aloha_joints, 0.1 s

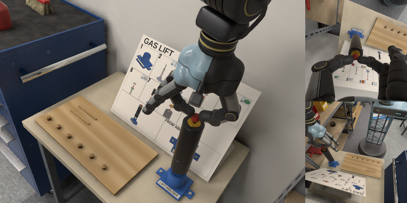R joints 51 48 38 83 -28 54 -119, 773 -343 1040, 12 5 -99, -35 94 1, 9, tips 0 -19 158, 30 99 175, 0 13 160, -30 99 175. Torso joints 562. Camera 414 -522 1393, 58 49 -65, 71 -69 11
[0.897, 0.835, 0.672, 1.450, -0.481, 0.939, -2.078, 0.06, 0.000, -0.019, 0.158, 0.030, 0.099, 0.175, 0.000, 0.013, 0.160, -0.030, 0.099, 0.175, 0.562]

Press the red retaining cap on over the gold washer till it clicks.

[0.893, 0.840, 0.669, 1.448, -0.483, 0.936, -2.076, 0.00, 0.000, -0.011, 0.154, 0.030, 0.099, 0.175, 0.000, 0.001, 0.154, -0.030, 0.099, 0.175, 0.562]
